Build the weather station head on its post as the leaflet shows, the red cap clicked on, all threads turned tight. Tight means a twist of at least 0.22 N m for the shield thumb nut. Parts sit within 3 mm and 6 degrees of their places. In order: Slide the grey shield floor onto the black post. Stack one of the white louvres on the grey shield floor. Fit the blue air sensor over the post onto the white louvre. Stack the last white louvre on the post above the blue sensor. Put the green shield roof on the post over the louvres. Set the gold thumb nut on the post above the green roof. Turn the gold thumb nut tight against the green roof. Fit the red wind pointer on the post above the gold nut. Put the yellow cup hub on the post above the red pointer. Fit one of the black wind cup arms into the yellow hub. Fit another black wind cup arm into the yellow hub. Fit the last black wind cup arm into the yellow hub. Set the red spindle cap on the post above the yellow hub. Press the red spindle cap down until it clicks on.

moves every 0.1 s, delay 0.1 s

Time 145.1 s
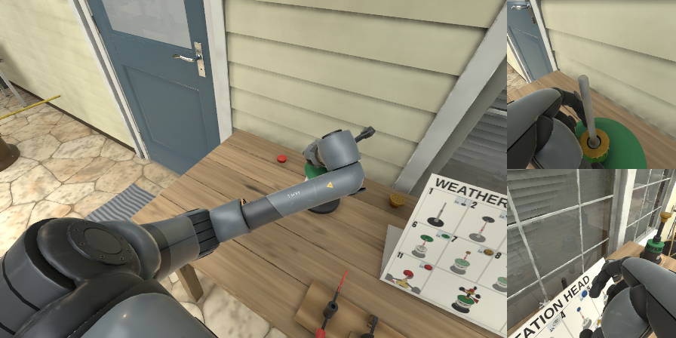C544 R646579293500582558599509488024t517518608i526574609m506544575r487540567e616576185 L555621381543588522557493418028t517484608i527423610m506456574r487460567e472608314 E536544

L502500498500479501500
L501500499500485501500
L500500499499492501500e510494502
hold
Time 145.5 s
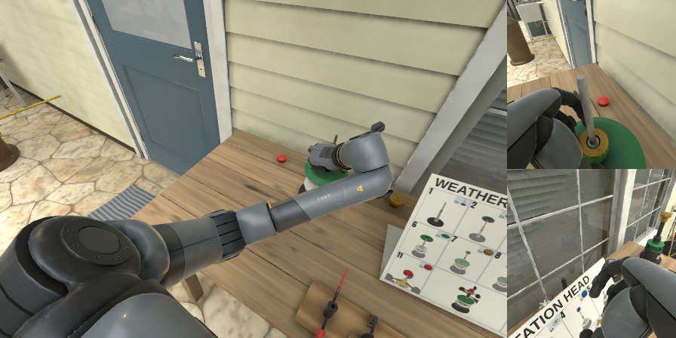C544 R646579293500582558599509488024t517518608i526574609m506544575r487540567e616576185 L556621380532588535581493442028t517484608i527423610m506456574r487460567e484606312 E536544

hold
L500500501t500497500i500503499
L500500501501501501500t500495500i500505499
Li500505500
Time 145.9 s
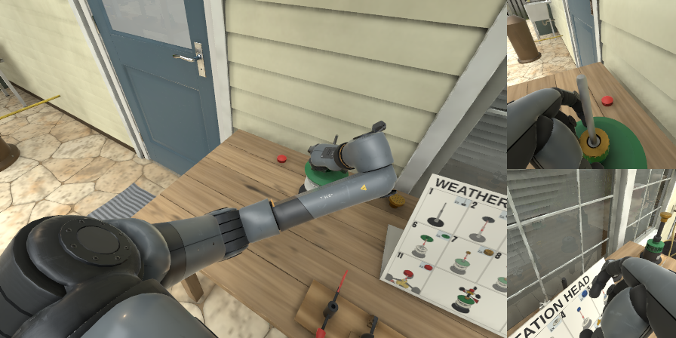C544 R646579293500582558599509488024t517518608i526574609m506544575r487540567e617576185 L556621380531589535583493444028t517484608i527423609m506456574r487460567e485605312 E536544

L500501500500502500500t500496500i500505500
Li500505500
L500500500500502500500t500498500i500505500
L500499500500506500500t500501500i500505500
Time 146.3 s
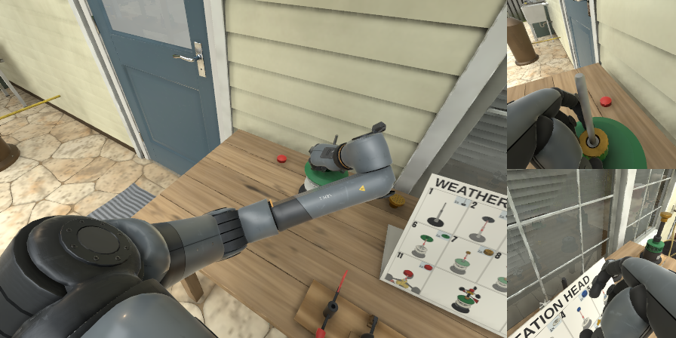C544 R646579293500582558599509488024t517518608i526574609m506544575r487540567e616576185 L556622380531589534581494442019t517479608i526430609m506456574r487460567e484605313 E536544

L499500501500512500500t500500499i500501499
L499500501500519500500t501496499i500504498m500500498r500500498
L499500501500525500500t501492498i500507497m500500497r500500497
L499500502500531500500t500492498i499508497e463504506
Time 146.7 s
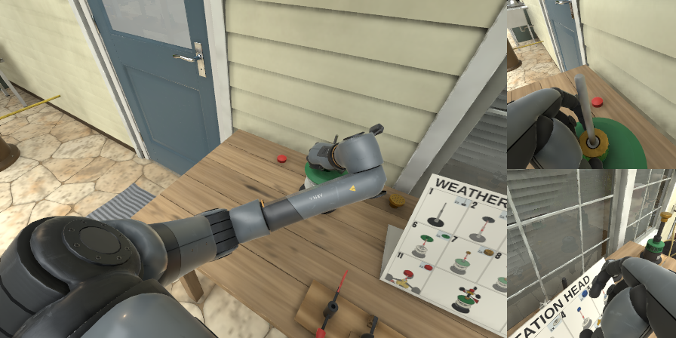C544 R646579293499582558599509488024t517518608i526574609m506544575r487540567e616576185 L556621380537589529570494429019t517479607i526432609m506456574r487460566e479607313 E536544

L499500503500537500500t500494499i499507498m500500497r500500497
L499500503500541500500t500497500i499505499m500500497r500500497
L499500504500543499500t501496499i500506498m500500497
L500500504499543499500t501495499i499507498m500500497r500500497e467486514
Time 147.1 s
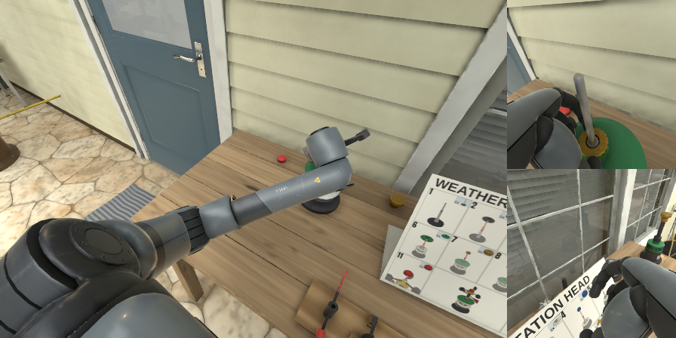C544 R646579293499582558599509488024t517518608i526574609m506544575r487540567e617576185 L556621381546589506525494403017t517477607i526432609m506456570r487459563e463607316 E536544

L501500504499544500500t501494498i499508497m500500497
L502500504500544500500t501494498i499509496m500500497r500500497
L502501504500544500500t501493498i499510496m500500497r500499497
L502500503499543500500t501492498
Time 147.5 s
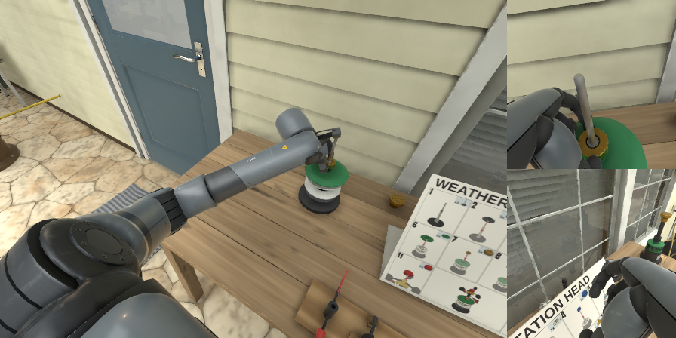C544 R646579293500582558599509488024t517518608i526574609m506544575r487540567e617576185 L556621381540588477460494408017t517477607i526432609m506456566r487459559e452600323 E536544

L503500503499543500500m500499498
L503500503500542500500t502492498r500499499
L503500502500539500500
L503500501500534500500
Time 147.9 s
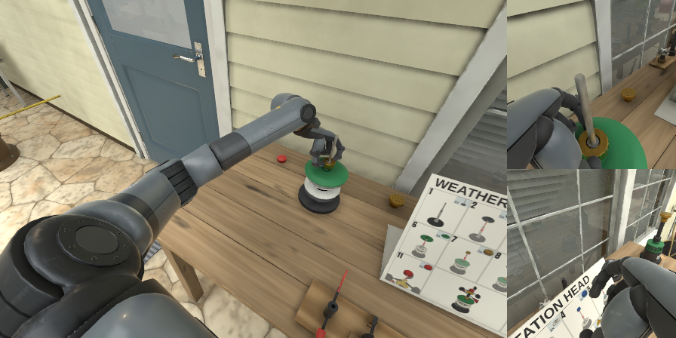C544 R646579293500582558599509488024t517518608i526574609m506544575r487540567e617576185 L557621381518588457413494451017t517477608i526432609m506455564r487458557e460588332 E536544

L503500501499529500500
L503500500499522501500
L502500500500515501500
L501500500500508501500
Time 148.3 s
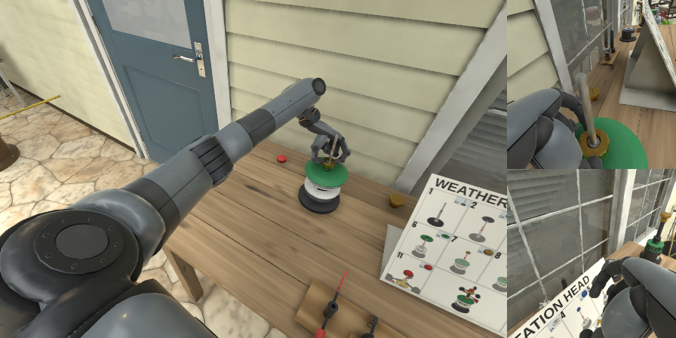C544 R646579293500582558599509488024t517518608i526574609m506544575r487540567e617576185 L557622381501588453401495489017t517477608i526432609m506455564r486458557e478577335 E536544

hold
hold
hold
Lt500496499i499505498
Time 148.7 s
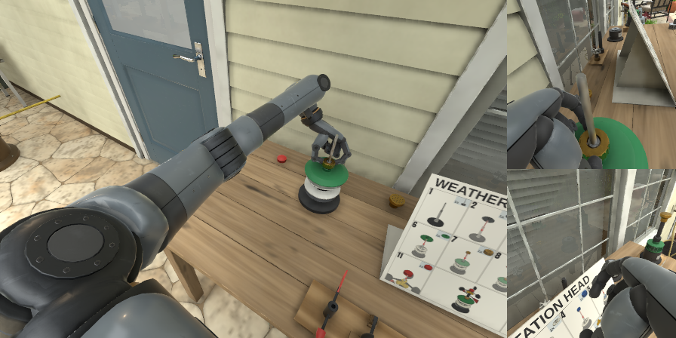C544 R646579293500582558599509488024t517518608i526574609m506544575r487540567e617576185 L557622381496588453400495499017t517477608i526432609m506455564r486458557e483573335 E536544

L500500500500499500500t500500499i500501500
L500500500500498500500t500501500i500499500
L500500500499497501500t500502500i500498500
L500500500499494501500t500502500i500498500
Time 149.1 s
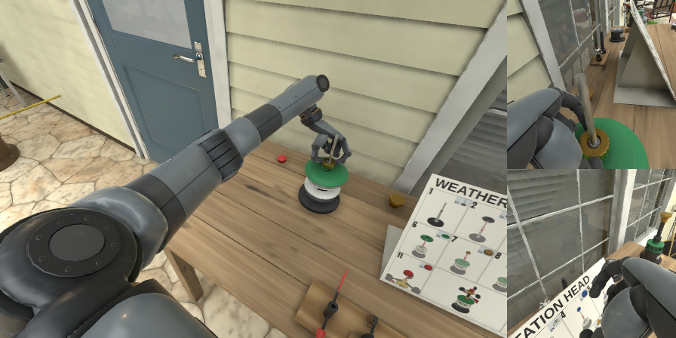C544 R646579293500582558599509488024t517518608i526574609m506544575r487540567e617576185 L557622381497588453400495497019t517478608i526431610m506455564r486458557e482574335 E536544

L499500499500489501500t500503500i500497500
L498501499500482501500t500507501i501493500m500501504r500501504
L497500499500475500500t500506500m500501507r500501505
L496500499500468500500t500503499m500502507r500500506
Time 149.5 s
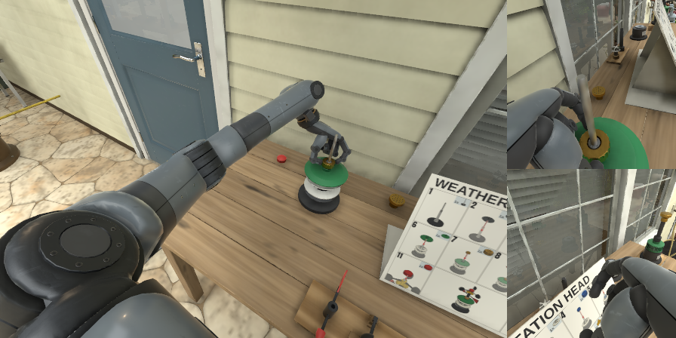C544 R646579293499582558599509488024t517518608i526574609m506544575r487540567e616576185 L557622381506588453403494476026t517484609i526426610m506456566r487458558e473580335 E536544

L496500499500463500500t500499499i500499499m500500506r500501506
L497500497500459500500m500500505r500501505
L498500496500457499500
L499500496500457499500
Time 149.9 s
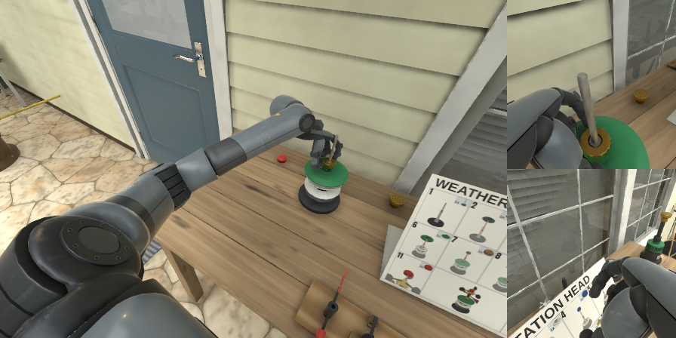C544 R646579293499582558599509488024t517518608i526574609m506544575r487540567e617576185 L556621382526589462426493433028t517484608i527424609m506457573r487459565e454591330 E536544

L499500496500456499500r500500501e499525481
L500500496500456500500
L500500496500456500500
L501500496500455500500
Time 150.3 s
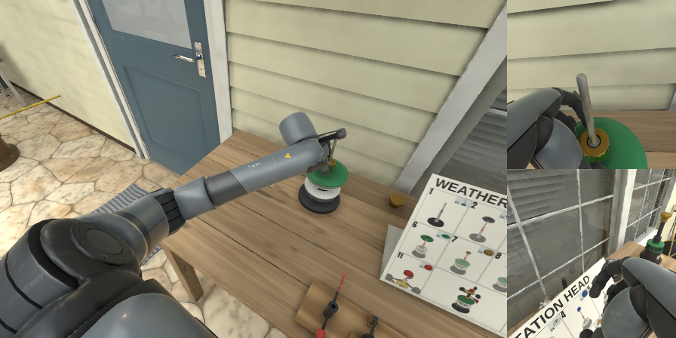C544 R646579293500582558599509488024t517518608i526574609m506544575r487540567e617576185 L556621381546588490490494401027t517484608i527424609m506457575r487460567e452601322 E536544

L501501496500455500500
L502501496500457501500
L502501497500460501500e544499495
L502501497500466501500
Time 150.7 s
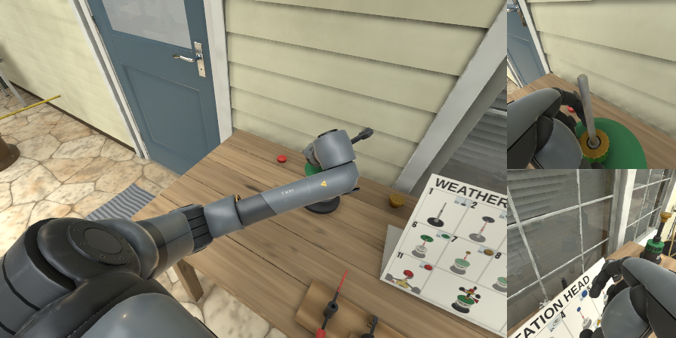C544 R646579293500582558599509488024t517518608i526574609m506544575r487540567e617576185 L556621381545588516545493411027t517484608i527424609m506457575r487460567e467607316 E536544

L502500498500471501500
L502500498499478501500
L501500498499485501500
L500500499500492501500
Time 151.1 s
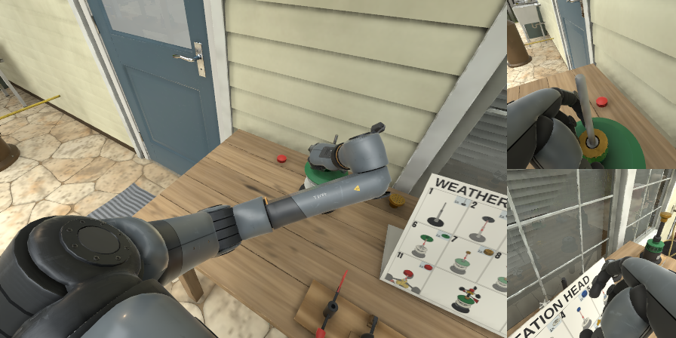C544 R646579293500582558599509488024t517518608i526574609m506544575r487540567e616576185 L556621380534588533579493438027t517484608i527424609m506457575r487460567e481605314 E536544

hold
hold
hold
L500501500499501500500t500497500i500503500
L500501500499502499500t500495500i500505500
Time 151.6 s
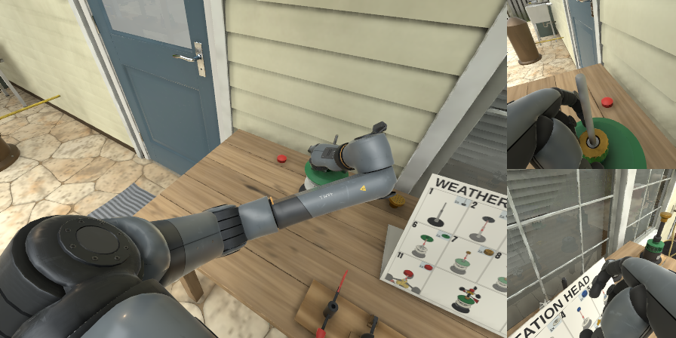C544 R646579293500582558599509488024t517518608i526574609m506544575r487540567e617576185 L556621380530588536583494444027t517484608i527424609m506457575r487460567e484604314 E536544

Lt500495500
L499500500500501500500t500496500i500505500
L500499500500502500500i500505500
L500500500500503500500t500498500i500505500
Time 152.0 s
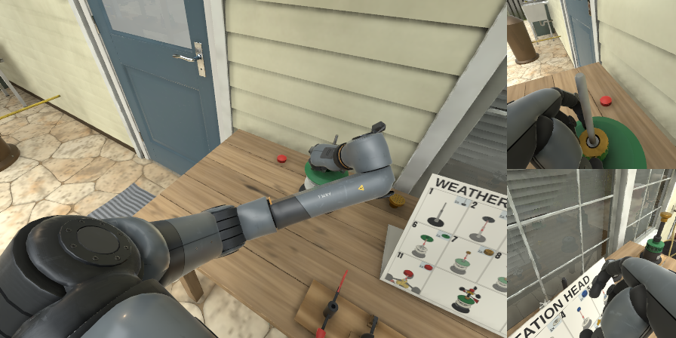C544 R646579293500582558599509488024t517518608i526574609m506544575r487540567e617576185 L556622380532588534582493443020t517479608i526429609m506457575r487460567e483604314 E536544

L500500500500506500500t500498500i500502500
L500500500500511500500t500500499
L499500501500518500500t501497498i500505498m500500498r500500498e477503505
L499500502500525500500t500493497i499508496m500500497r500500497
